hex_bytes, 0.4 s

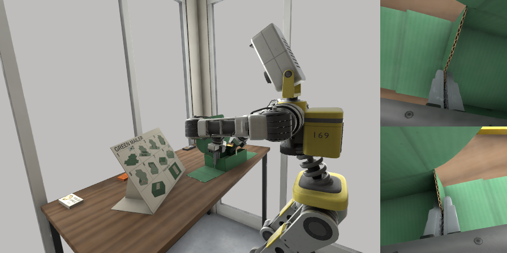R 263 390 1192, -41 80 44, 73 0 69, 3. L 126 391 1002, -9 99 10, 72 0 69, 3. Base. Camera 438, -1 17 99, 100 7 0

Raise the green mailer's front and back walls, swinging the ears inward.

7DB803831800800800F68801806804800800800F55800800800
